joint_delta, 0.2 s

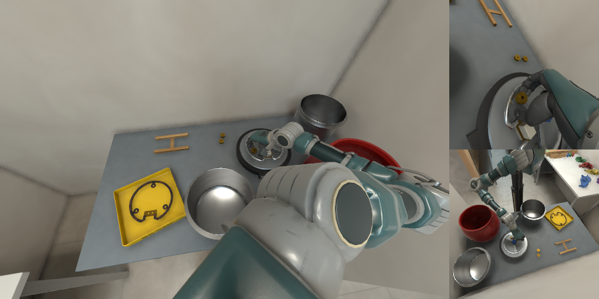R joints -57 42 38 115 55 -41 1, 273 -464 101, -1 0 -100, 99 -14 -1, 34, tips 15 23 124, 24 72 125, 6 71 125, -10 40 62, -22 40 57. Torso joints 774. Base. Head -48 56. Camera 97 -59 734, 38 -41 -83, -74 -67 0

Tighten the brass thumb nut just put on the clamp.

R434587514440770553181501t500500500i500499500m500500500r500500501l500500502 T499 B500500500 E500500
